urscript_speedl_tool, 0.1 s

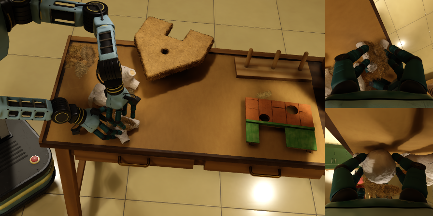R -89 1305 1021, 78 59 20, -25 0 97, 53, tips 19 -34 131, 19 35 131, -19 44 131, -19 -42 131. L -51 1239 1002, 21 97 -14, -50 -1 -86, 42, tips 19 29 131, 19 -29 131, -19 -30 131, -19 30 131. Camera 1342, 5 76 65, 100 -7 0

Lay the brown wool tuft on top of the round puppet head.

speedl(in_tool([0.000, 0.000, 0.000, 0.00, 0.00, 0.00]), a=5) # right
rq_move(169) # right
set_thumb([0.000, 0.000, 0.000]) # right
set_index([-0.010, 0.000, -0.002]) # right
set_middle([0.000, 0.000, 0.000]) # right
set_ring([0.000, 0.000, 0.000]) # right
speedl(in_tool([0.015, -0.003, 0.002, 0.12, -0.01, -0.24]), a=5) # left
rq_move(143) # left
set_thumb([0.000, 0.020, 0.000]) # left
set_index([0.000, -0.023, 0.000]) # left
set_middle([0.000, -0.022, 0.000]) # left
set_ring([0.000, 0.022, 0.000]) # left
